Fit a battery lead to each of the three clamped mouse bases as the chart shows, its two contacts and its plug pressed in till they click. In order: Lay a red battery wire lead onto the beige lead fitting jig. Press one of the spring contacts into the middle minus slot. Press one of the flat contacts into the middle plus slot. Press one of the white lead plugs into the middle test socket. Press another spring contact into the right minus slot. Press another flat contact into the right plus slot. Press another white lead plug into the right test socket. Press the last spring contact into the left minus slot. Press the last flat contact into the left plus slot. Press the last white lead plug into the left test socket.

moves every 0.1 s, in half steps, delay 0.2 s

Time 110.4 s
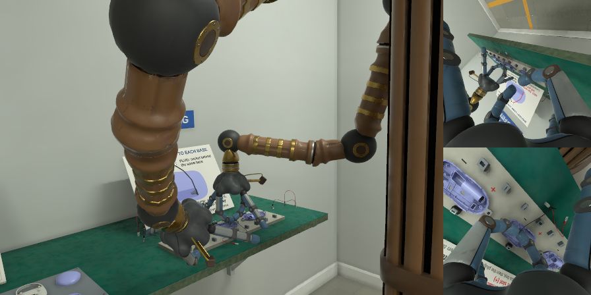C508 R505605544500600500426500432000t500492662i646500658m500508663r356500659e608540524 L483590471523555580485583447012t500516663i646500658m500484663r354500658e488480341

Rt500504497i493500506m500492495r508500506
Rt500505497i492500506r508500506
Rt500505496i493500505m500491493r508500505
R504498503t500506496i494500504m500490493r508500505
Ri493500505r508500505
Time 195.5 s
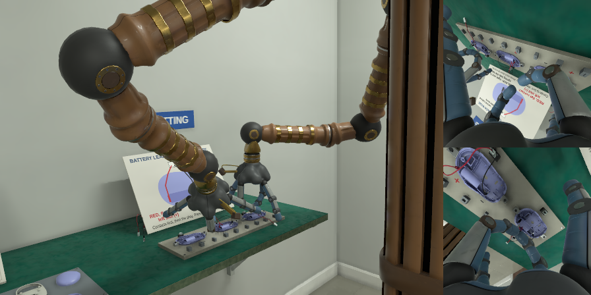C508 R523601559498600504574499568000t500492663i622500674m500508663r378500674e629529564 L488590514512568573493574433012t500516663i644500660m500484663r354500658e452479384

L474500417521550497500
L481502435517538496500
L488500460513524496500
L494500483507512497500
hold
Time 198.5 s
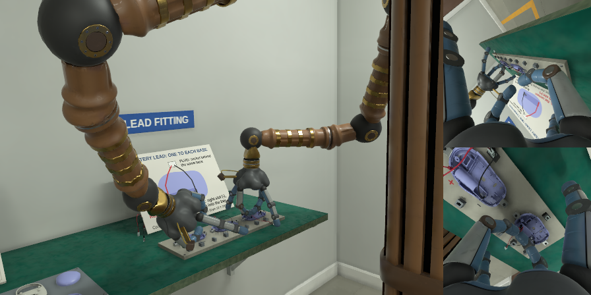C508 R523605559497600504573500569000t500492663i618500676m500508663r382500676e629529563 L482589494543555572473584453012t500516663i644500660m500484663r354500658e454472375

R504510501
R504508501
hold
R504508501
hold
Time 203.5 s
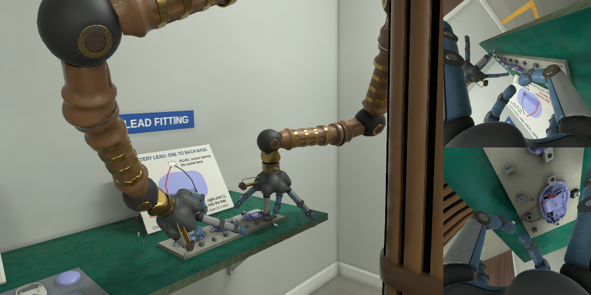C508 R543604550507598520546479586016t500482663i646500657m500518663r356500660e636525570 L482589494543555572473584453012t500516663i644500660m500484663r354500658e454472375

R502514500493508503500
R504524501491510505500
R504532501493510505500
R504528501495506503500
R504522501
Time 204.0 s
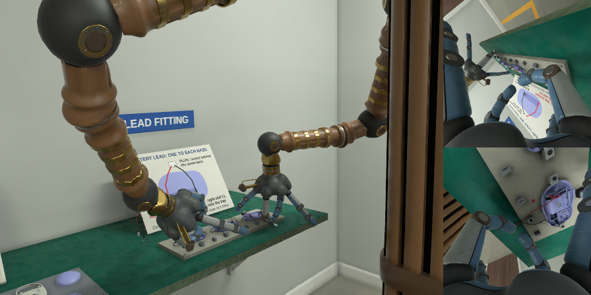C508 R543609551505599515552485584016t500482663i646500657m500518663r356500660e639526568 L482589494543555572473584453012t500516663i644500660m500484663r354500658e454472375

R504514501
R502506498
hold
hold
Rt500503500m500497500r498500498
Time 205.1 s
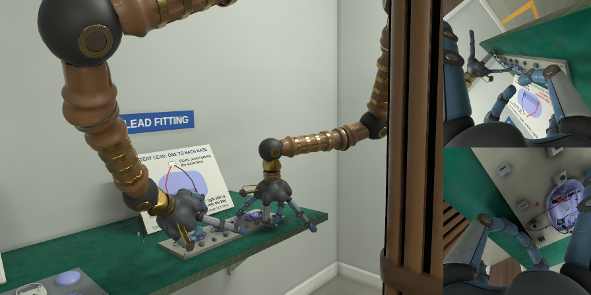C508 R543613550505599514553486584002t500489663i646500657m500511663r357500661e640527567 L482589494543555572473584453012t500516663i644500660m500484663r354500658e454472375

Rt500502498i499500501m500497497r498500498
Rt500502496i494500505m500496496r501500501
Rt500503496i493500506m500497496r503500502
Ri492500506m500498498r503500503
Ri492500506r503500502
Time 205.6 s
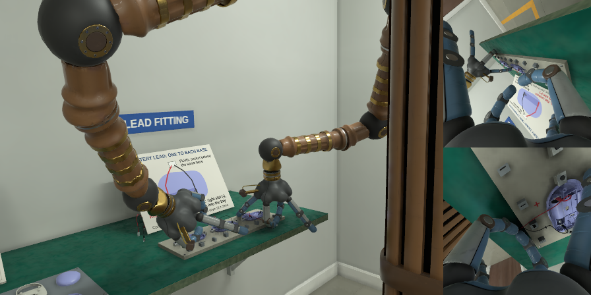C508 R543613550505599514553486584001t500489664i642500661m500509663r359500662e640527567 L482589494543555572473584453012t500516663i644500660m500484663r354500658e454472375

R504496501i492500506r505500504
R504488501
R504474501i493500505r505500503e497494510
R502458498i493500505r502500501e496492514
R502438500500494500500i494500504m500498499e495488518
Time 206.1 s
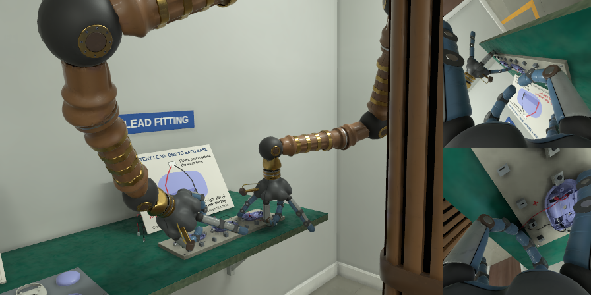C508 R543610551505599514553486584001t500489663i636500665m500510663r366500667e640526568 L482589494543555572473584453012t500516663i644500660m500484663r354500658e454472375

R502428500498484498500i497500502r502500501e492482525
R502446500497466495500i499500501e484472540
R502470502497446493500e478462551
R500484502495438491500i499500501r502500501e474456555
R501488504495438491500e472454552
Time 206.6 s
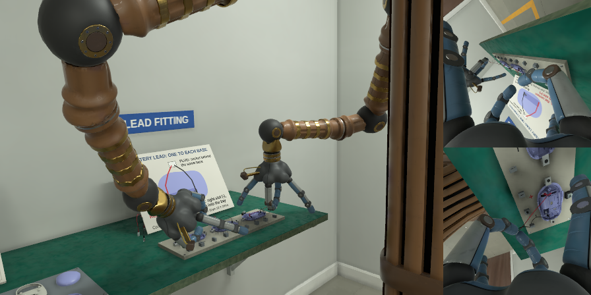C508 R543595550504599513529486595001t500490663i631500669m500510663r369500669e638520577 L482589494543555572473584453012t500516663i644500660m500484663r354500658e454472375

R501490504495438493500i498500501e475452549
R502492502495438493500e475452547
R502492500495438493500e474452543
R502492502495438493500e472452540
R500494502495438493500e472452538
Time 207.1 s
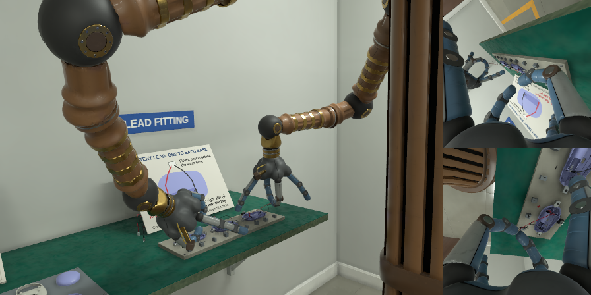C508 R543593551504599512468490594001t500490663i629500670m500510663r371500670e631506591 L482589494543555572473584453012t500516663i644500660m500484663r354500658e454472375

R500496502495438493500
R502494502495438495500
R502494502495438495500e471448532
R502496502495438495500
R502496502495438495500
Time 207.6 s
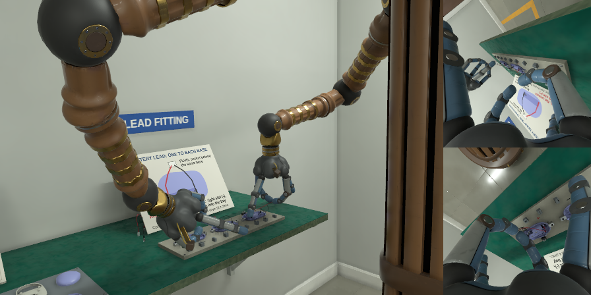C508 R542592552503599510419496559001t500490663i629500670m500510663r371500670e623493600 L482589494543555572473584453012t500516663i644500660m500484663r354500658e454472375

R502496502495438495500
R502496502497438495500e465450521
R502496502497438495500
R502496502497438495500
R502496502497438495500
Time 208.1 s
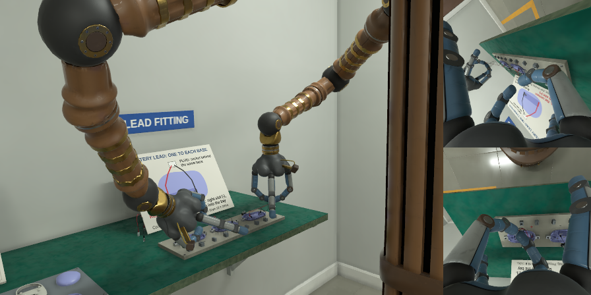C508 R542591552502600508400502502001t500490663i629500670m500510663r371500670e615479606 L482589494543555572473584453012t500516663i644500660m500484663r354500658e454472375

R502498502497442495500e466456509
R502498500496466497500
R502498500498490500500
hold
hold
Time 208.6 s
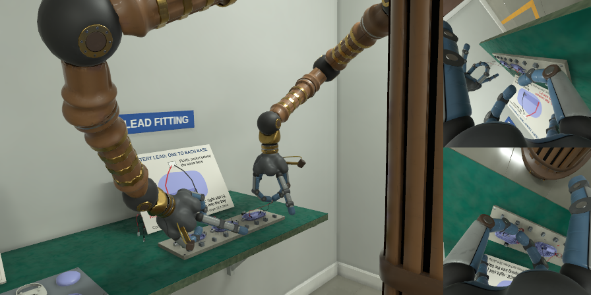C508 R541591553502600507407504462001t500490663i629500670m500510663r371500670e609471608 L482590494543555572473584453012t500516663i644500660m500484663r354500658e454472375

R504498501498474498500
R502498500498446498500
R500498502498438498500e461454504
R502498502496436497500
R502498502496436497500
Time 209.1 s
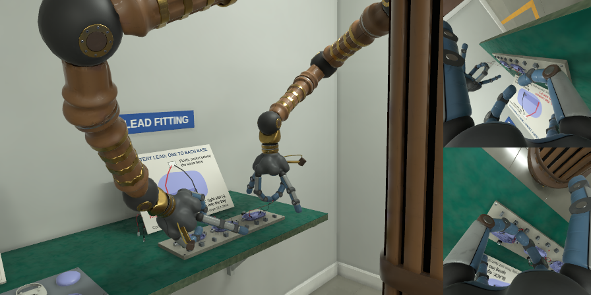C508 R541591553502600506425505435001t500490663i629500670m500510663r371500670e604464609 L482590494543555572473584453012t500516663i644500660m500484663r354500658e454472375

R502498502496438497500
R502496502498438498500e488488498
R502498502498438498500e496496499 L504498503500500502500
R504500503496438497500e506504501 L504496515498498502500
R502498502496438497500e502500500 L504494531493494503500
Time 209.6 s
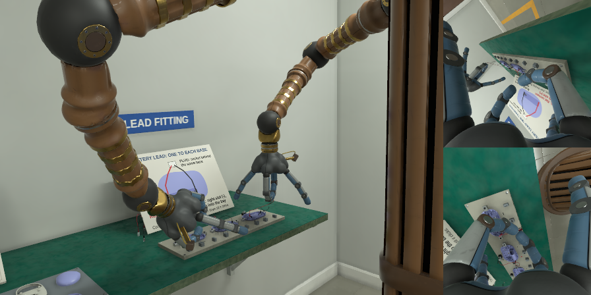C508 R541591554501600504477504403001t500490663i629500670m500510663r371500670e599457610 L482589494543555572472584453012t500516663i644500660m500484663r354500658e453472375

R502498502498434500500e504502501 L506492557485488504500
R501500504498428500500e492492499 L506488580481482505500
R501500504498418500500 L507486592479480507500
R499498504496410499500 L506486594479478507500
R500498502496406499500 L507486592479478507500
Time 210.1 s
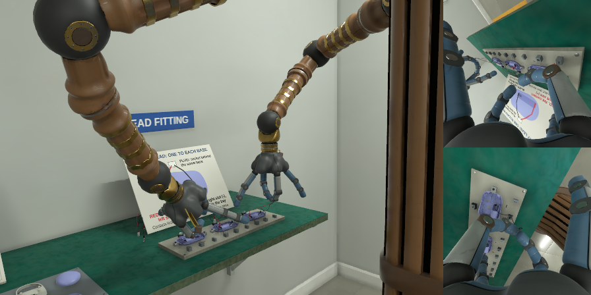C508 R540591554500600502544502410001t500490663i629500670m500510663r371500670e597454610 L482588511532566568476575439012t500516663i644500660m500484663r354500658e443466393

R500498502498410500500 L507486592481476507500
R502496502498430500500e481476495 L509486592482476510500
R504496501498454500500e517510507 L513488589484478510500
R506498501500478502500 L527494581487480508500
R504500501 L538500570491484507500
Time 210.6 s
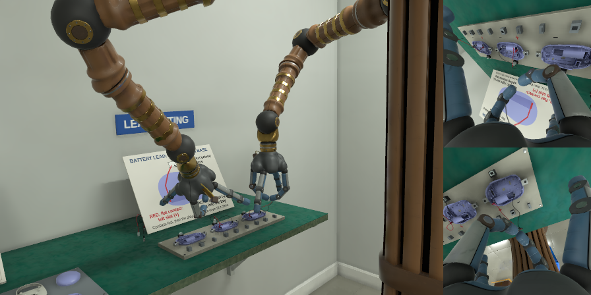C508 R540590555501600500593500463001t500490663i629500670m500510663r371500670e590446608 L483585537513579560487562422012t500516663i644500660m500484663r354500658e436457430

L543506551495490505500e516516583
L544510533497494504500e517522563
L536508517e513520536
L523504509e509514522
L512502504e504508511
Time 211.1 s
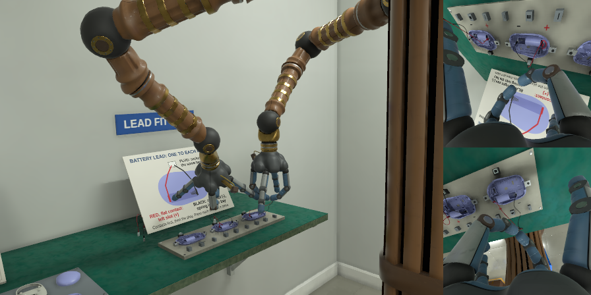C508 R540591555500600500594500465001t500490663i629500670m500510663r371500670e591447609 L493587550505582557493557418012t500516663i644500660m500484663r354500658e439461449

Le501504504
L502498498
hold
hold
R502498498500498500500 L506500501
L510500503
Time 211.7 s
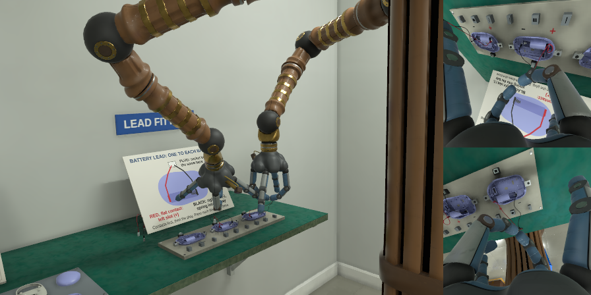C508 R540591555500600500594500465001t500490663i629500670m500510663r371500670e591447609 L494588550505582557492557418012t500516663i644500660m500484663r354500658e440462449

L513502508
L519502511
L523502511
L523504511
L523504511
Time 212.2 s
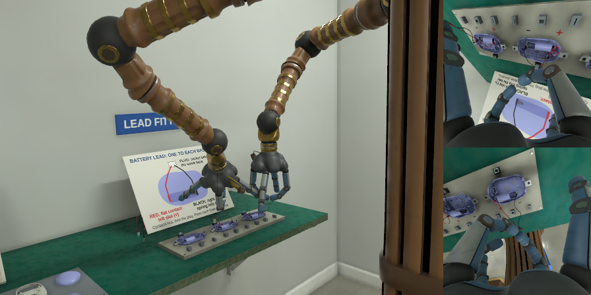C508 R540591555500600500594500466001t500490663i629500670m500510663r371500670e591447609 L498589553505582557492557418012t500516663i644500660m500484663r354500658e441465452

L523504511
L519504509
L515506506
L510508503
L504512503
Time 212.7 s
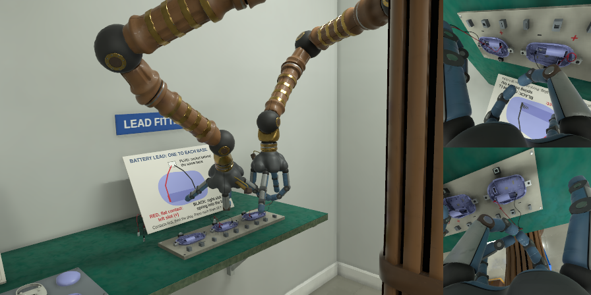C508 R540591555500600500594500466001t500490663i629500670m500510663r371500670e591447609 L503590556505582557492557418012t500516663i644500660m500484663r354500658e443468456

L502514500i502500498
L502514500i502500498
R502498498 L502512502i503500498
L503510505e508504517
L504506503i503499497e506500517
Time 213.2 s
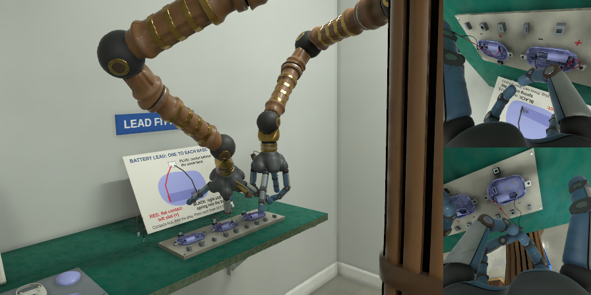C508 R540591555500600500594500466001t500490663i629500670m500511664r371500670e591447609 L503594557506582557492557418012t500516663i645501658m500484663r354500658e445471456

L504504503i500499499e504502511
Le503504507
Li499499501
Li499499501
Li495499504
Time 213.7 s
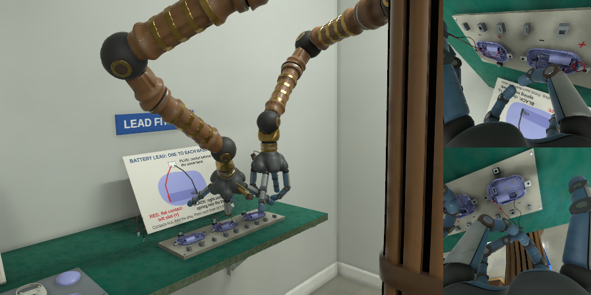C508 R540591555500600500594500466001t500490663i629500670m500511664r371500670e591447609 L504595557506582557492557419012t500516663i648501655m500484663r354500658e445471458

Li498499502
Li498498502
Li498498502
L501498496i498498502
L499498492
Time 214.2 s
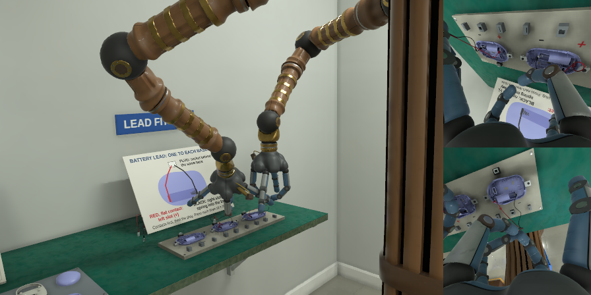C508 R540591555500600500594500466001t500490663i629500670m500510663r371500670e591447609 L504595557506582557492557419012t500516663i646500657m500484663r354500658e445471458

L498500488i498499502
L497500481
L493490477i501501500
L490474474
L488466474
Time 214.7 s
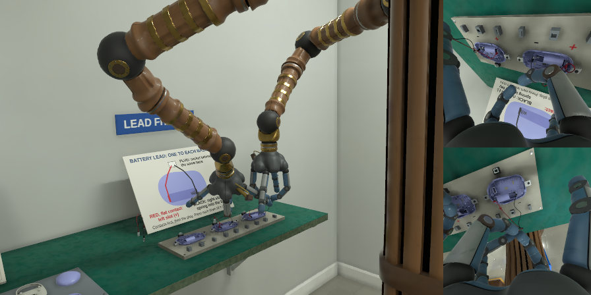C508 R540591555500600500594500466001t500490663i629500670m500510663r371500670e591447609 L502595553505582557492557418012t500516663i645499659m500484663r354500658e444471454

L489464476
L493470481
L496480487
L497490493
hold
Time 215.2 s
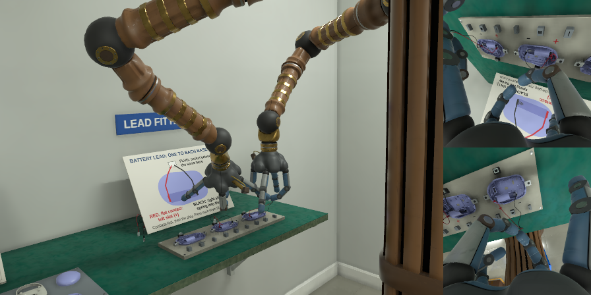C508 R540591555500600500594500466001t500490663i629500670m500510663r371500670e591447609 L499587548505582557492557418012t500516663i646500658m500484663r354500658e440464448

hold
R503500496500492500500e512518502 L496498489500496500500
R505504495500480500500i501500500m499498499e525530506 L487498476498488500500
R509508491500464500500t500502498i502500499r498500499e534544505 L478498456500480500500
R511510492500452500500i503500498m499499499r497500498e542554504 L473500439500472500500e499528427
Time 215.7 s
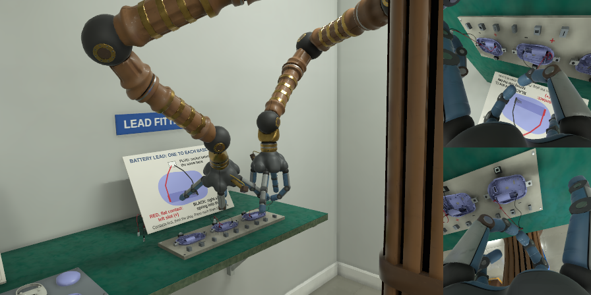C508 R540591555500600500596500473001t500490663i629500670m500510663r371500670e594450609 L497586545503582557496557418012t500516663i646500658m500484663r354500658e440464445

R510512489500446500500i504500497r496500498e540554502 L478504428500466500500e505540422
R510516487502444500500i504500497r496500497e510528497 L489510426500462500500
R512520488502442502500i504500497r496500498 L503518426498462502500
R510526489502446502500t500501499i503500498r497500498 L515522425498462502500
R509538491504460501500i503500498r498500498 L521522426500462502500
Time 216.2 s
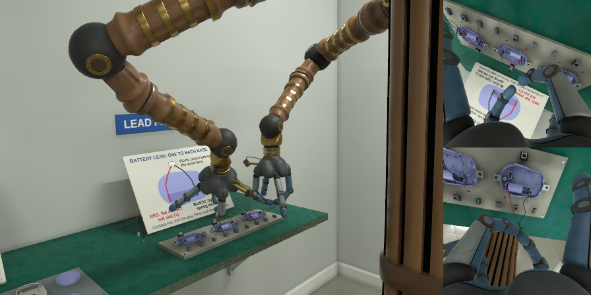C508 R543595552500600500597500524001t500490663i634500667m500511663r365500666e599459609 L492588526485583554522556420012t500516663i646500658m500484663r354500658e442477422

R509550491508474503500r499500499 L520520432502464502500e543568442
R507554493507488505500i502500499 L517516450502474502500
R507554497507496505500r498500499 L515510468502484502500
R506542499r499500499 L508504485500492502500
R504526499i502500498 L503502496
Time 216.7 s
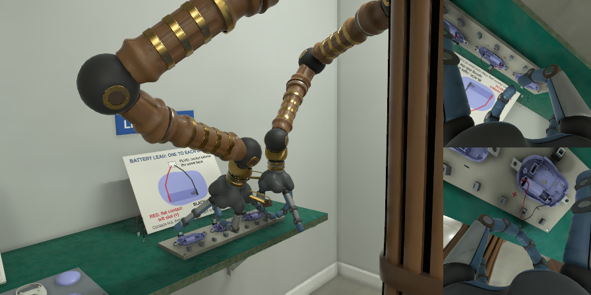C508 R544609550497600506589500546001t500490663i639500664m500511663r362500664e593466605 L496593510470582549543557430012t500516663i646500658m500484663r354500658e452492407

R502512500i503500497
R502506498
Ri499500501
hold
hold
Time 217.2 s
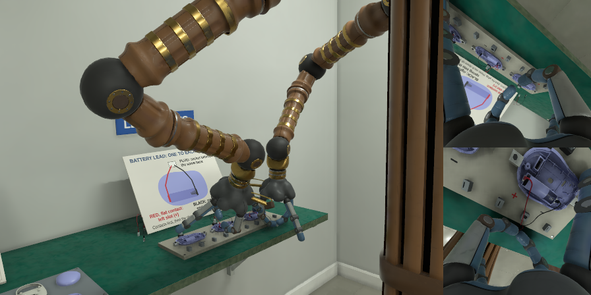C508 R544613550496600507589500546001t500490663i641500661m500510663r362500664e593470604 L496594510470582549543557430012t500516663i646500658m500484663r354500658e452493407

hold
Ri499500500
Rt500501500i500500499m500499500
Rt500499500i501500500m500501500
Rt500498500i498500502m500502500
Rt500497500i500500501m500503500
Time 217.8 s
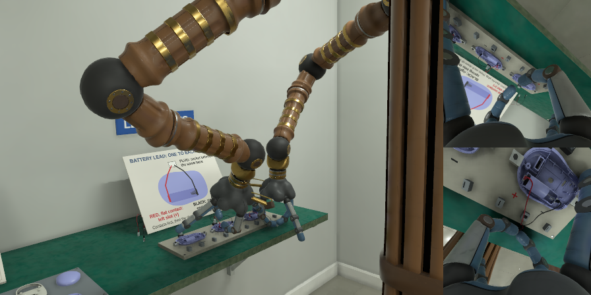C508 R544613550496600507589500546001t500490663i641500661m500511663r362500664e593470604 L496594510470582549543557430012t500516663i646500658m500484663r354500658e452493407

Rt500496500m500504500
Rt500494500i502500498m500506500r497500498
Ri503500497r495500496
Rr494500495
Ri503500497
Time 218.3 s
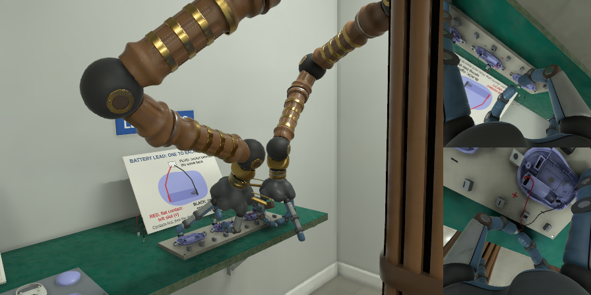C508 R544613550496600506589500546014t500483663i642500661m500516662r359500662e593470604 L496594510470582549543557430012t500516663i646500658m500484663r354500658e452493407

R502498500502500500500i502500498r497500497
hold
hold
hold
hold
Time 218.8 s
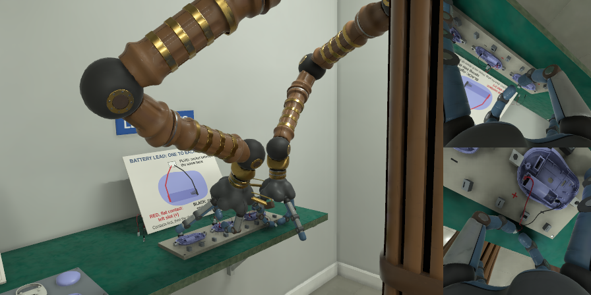C508 R544613550496600507589500546016t500482663i645500658m500518663r355500658e593470604 L496594510470582549543557430012t500516663i646500658m500484663r354500658e452493407

hold
hold
hold
hold
hold
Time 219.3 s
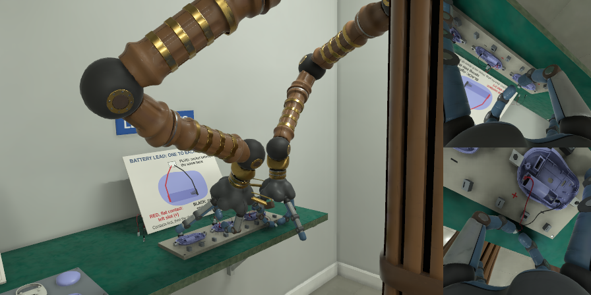C508 R544613550496600507589500546016t500482663i645500658m500518663r355500657e593470603 L496594510470582549543557430012t500516663i646500658m500484663r354500658e452493407

hold
hold
hold
hold
hold
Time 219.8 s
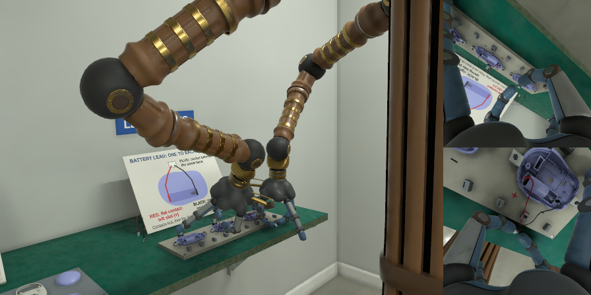C508 R544613550496600507589500546016t500482663i645500658m500518663r355500657e593470604 L496594510470582549543557430012t500516663i646500658m500484663r354500658e452493407

hold
hold
hold
hold
hold
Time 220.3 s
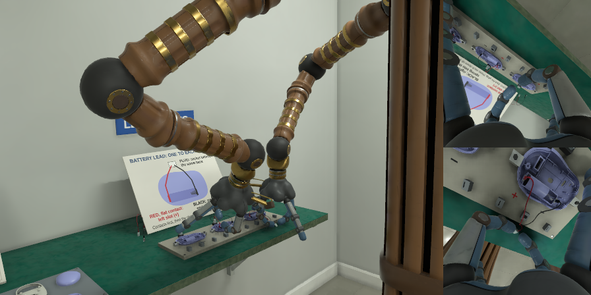C508 R544613550496600507589500546016t500482663i645500658m500518663r355500657e593470604 L496594510470582549543557430012t500516663i646500658m500484663r354500658e452493407

hold
hold
hold
hold
hold
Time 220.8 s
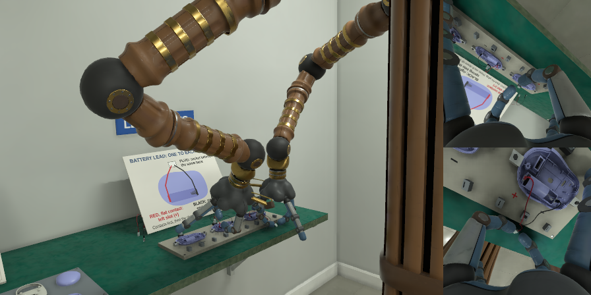C508 R544613550496600507589500546016t500482663i645500658m500518663r355500657e593470604 L496594510470582549543557430012t500516663i646500658m500484663r354500658e452493407

hold
hold
hold
hold
hold
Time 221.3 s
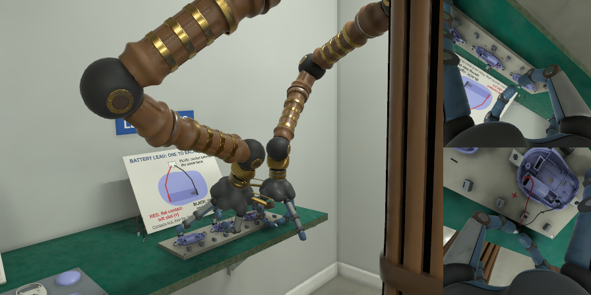C508 R544613550496600507589500546016t500482663i645500658m500518663r355500657e593470603 L496594510470582549543557430012t500516663i646500658m500484663r354500658e452493407

hold
hold
R500498500492504497500
R500496502489508494500
R499496504492506497500
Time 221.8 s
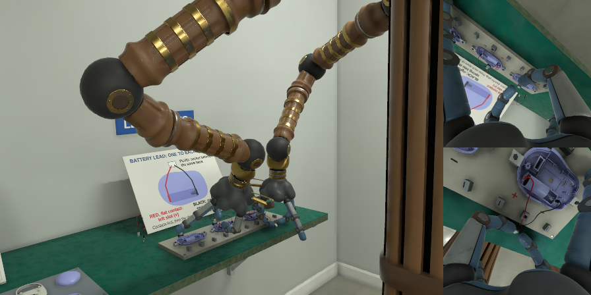C508 R544613550498600505590500544016t500482663i646500658m500518663r355500657e593469604 L496594510470582549543557430012t500516663i646500658m500484663r354500658e452493407

hold
hold
hold
Rt500505500m500495500
hold
Rt500505500m500495500
